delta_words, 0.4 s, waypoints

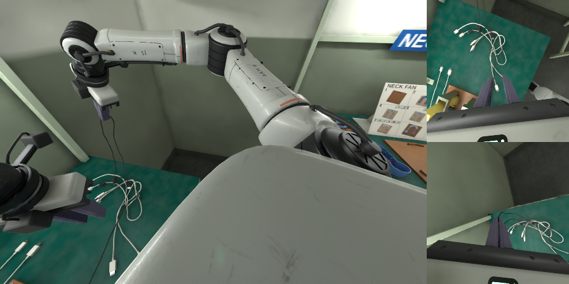R -383 266 433, -44 85 29, 65 53 -55, 2. L -297 365 138, -7 98 20, 95 0 31, 28. Base. Head -59 42. Camera 560, 0 67 74, 100 0 0

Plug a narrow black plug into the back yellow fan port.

R left 16 near 22 ccw 3 close 2 L left 1 near 2 tipaway 0 B506500480 E500500
